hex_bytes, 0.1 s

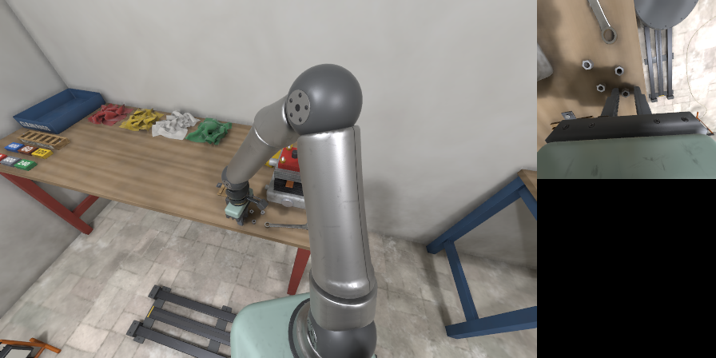R -93 664 398, 0 100 0, -38 0 -92, 26. Head -10 48. Camera 679, 0 75 66, 100 0 0

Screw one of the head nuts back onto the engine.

7FC7FC804800800800FF5800800
